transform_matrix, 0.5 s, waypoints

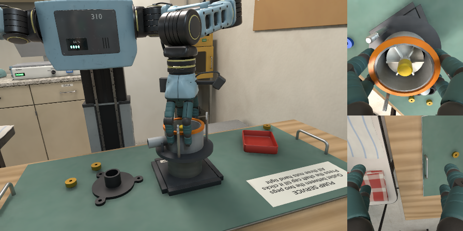R 471 -234 243, 0 0 -100, 0 100 0, 112, tips 19 -66 131, 19 66 131, -19 66 131, -19 -66 131. L 500 242 119, 0 1 -100, 91 -41 0, 81, tips 19 47 131, 19 -51 131, -19 -50 131, -19 48 131. Base. Camera 966 146 322, -93 15 -33, 17 98 -4
right matrix: -1.000 0.000 -0.002 0.471 0.000 1.000 -0.001 -0.234 0.002 -0.001 -1.000 0.243; gripper: 0.112; thumb: 0.019 -0.066 0.131; index: 0.019 0.066 0.131; middle: -0.019 0.066 0.131; ring: -0.019 -0.066 0.131
left matrix: 0.407 0.913 0.000 0.500 0.913 -0.407 0.005 0.242 0.005 -0.002 -1.000 0.119; gripper: 0.081; thumb: 0.019 0.047 0.131; index: 0.019 -0.051 0.131; middle: -0.019 -0.050 0.131; ring: -0.019 0.048 0.131
base: 0.000 0.000 0.000

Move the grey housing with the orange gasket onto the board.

right matrix: -1.000 0.000 -0.001 0.471 0.000 1.000 -0.001 -0.235 0.001 -0.001 -1.000 0.243
left matrix: 0.408 0.913 0.001 0.501 0.913 -0.408 0.006 0.242 0.006 -0.001 -1.000 0.132; gripper: 0.062; thumb: 0.019 0.031 0.131; index: 0.019 -0.028 0.131; middle: -0.019 -0.027 0.131; ring: -0.019 0.025 0.131
